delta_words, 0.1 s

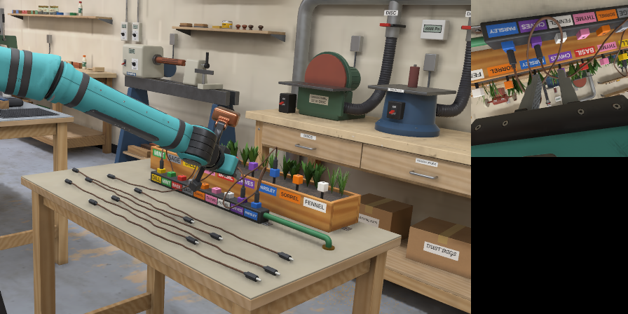R 11 374 1455, 40 49 77, -87 -5 48, 29. Camera 505, 1 22 98, 100 -6 0

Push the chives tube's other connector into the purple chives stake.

R left 13 up 31 away 10 tipnear 6 cw 5 tipleft 8 close 1
